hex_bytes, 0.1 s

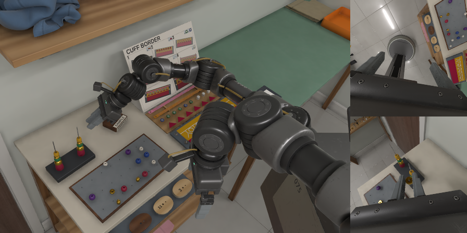R -199 862 743, -67 71 -23, -31 1 95, 18. L 122 614 360, 0 100 0, -9 0 100, 110. Base. Camera 1060, 9 73 68, 99 -12 0

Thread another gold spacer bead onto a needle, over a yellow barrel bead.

85880C829800800800E37800800800800800800000800800800
